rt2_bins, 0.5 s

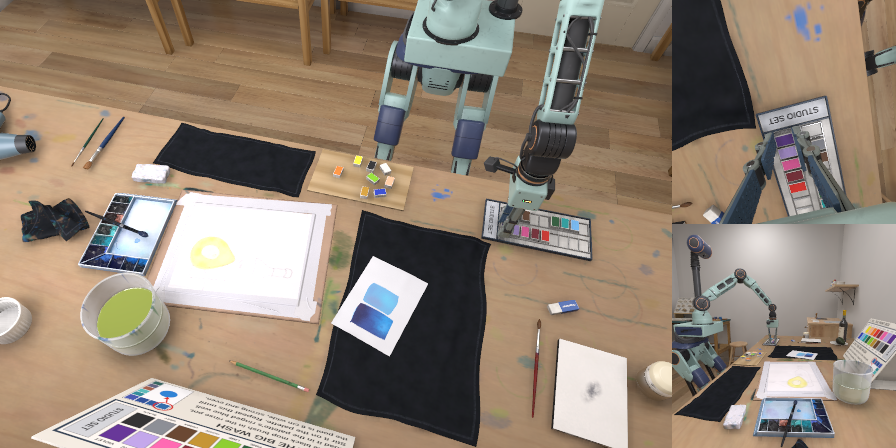R 510 222 33, 0 0 -100, -100 -1 0, 29. Base. Camera 1176 5 936, -52 -16 -84, -26 97 -2

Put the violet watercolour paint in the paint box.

0 128 128 127 128 128 128 174 128 128 128
